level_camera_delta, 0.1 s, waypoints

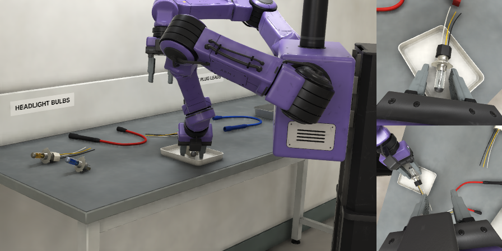R -69 334 1863, -3 97 -24, -99 1 14, 48. L 33 535 1775, -5 76 65, 100 -1 9, 44. Base. Camera 557, 1 25 97, 100 -4 0

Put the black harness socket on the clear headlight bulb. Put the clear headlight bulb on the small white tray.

R500500500500500500500 L502444478499501500500 B500500500
